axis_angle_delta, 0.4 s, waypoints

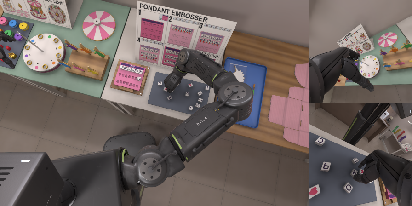R 372 -359 45, 0 0 -100, -64 77 0, 13, tips 12 22 105, 13 57 105, 6 37 62, -9 34 55, -18 33 49. L 511 204 350, 0 0 -100, -100 0 0, 81, tips 13 10 103, 18 -89 104, 3 -90 105, -11 -90 102, -24 -88 86. Base. Camera 140 -239 909, 20 -2 -98, -17 -99 -1

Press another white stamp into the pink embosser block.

right position: 0.0 0.0 -0.5; rotation: 0.98 -0.10 -0.16 0.1; gripper: 1.3; thumb: 0.0 0.0 0.0; index: 0.0 0.1 0.0; middle: 0.0 0.0 0.0; ring: 0.0 0.0 0.0; little: 0.0 0.0 0.0
left position: -0.1 0.0 0.0
base: 0.0 0.0 0.0
